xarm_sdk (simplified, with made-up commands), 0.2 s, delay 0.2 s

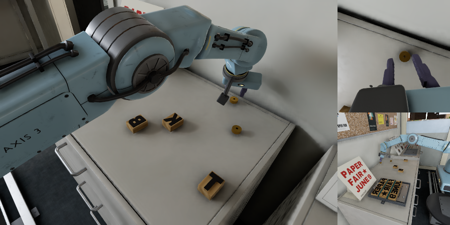R 829 -25 45, 31 19 -93, 50 -86 0, 37. Base. Camera 305 -266 434, 53 52 -67, 71 -70 2
arm.set_servo_cartesian([828.9, -24.9, 45.3, -179.7, -21.3, 30.2])
arm.set_gripper_position(441)
base.move(0.0, 0.0, 0.0)

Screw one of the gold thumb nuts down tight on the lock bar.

arm.set_servo_cartesian([833.5, -32.5, 35.5, -180.1, -20.8, 29.9])
base.move(0.0, 0.2, 0.0)
